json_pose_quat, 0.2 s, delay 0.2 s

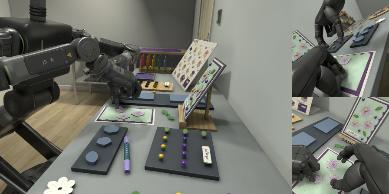R 497 -123 87, -9 37 -92, 92 39 7, 50, tips 15 14 125, 24 79 125, 7 80 125, -10 40 66, -21 39 59. L 446 -73 21, 28 -44 -85, -69 53 -50, 0, tips 21 -44 81, 17 -49 125, 7 -44 75, -10 -40 66, -22 -39 60. Base. Camera 763 -785 325, -26 91 -32, 96 28 3
{"right": {"position": [0.497, -0.123, 0.087], "rotation": [0.144, -0.538, -0.820, -0.134], "gripper": 0.050, "thumb": [0.015, 0.014, 0.125], "index": [0.024, 0.079, 0.125], "middle": [0.007, 0.080, 0.125], "ring": [-0.010, 0.040, 0.066], "little": [-0.021, 0.039, 0.059]}, "left": {"position": [0.446, -0.073, 0.021], "rotation": [0.033, -0.402, 0.874, -0.269], "gripper": 0.000, "thumb": [0.021, -0.044, 0.081], "index": [0.017, -0.049, 0.125], "middle": [0.007, -0.044, 0.075], "ring": [-0.010, -0.040, 0.066], "little": [-0.022, -0.039, 0.060]}, "base": [0.000, 0.000, 0.000]}

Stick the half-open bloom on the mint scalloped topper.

{"right": {"thumb": [0.015, 0.014, 0.124]}, "left": {"position": [0.446, -0.072, 0.025], "rotation": [0.032, -0.403, 0.875, -0.267], "thumb": [0.021, -0.045, 0.081], "index": [0.017, -0.048, 0.124], "little": [-0.022, -0.038, 0.060]}}
